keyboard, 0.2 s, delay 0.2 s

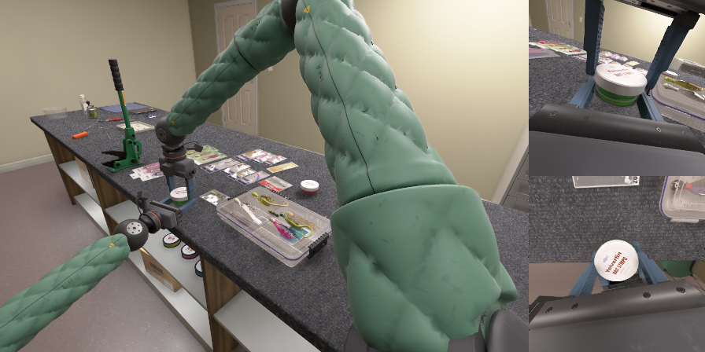R -273 427 733, 0 100 0, 87 0 -49, 72. L -270 460 738, 44 0 90, 90 0 -44, 68. Camera 1432, 0 45 89, 100 -1 0

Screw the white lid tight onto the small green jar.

R> d1 e8 x6 L> d1 x10
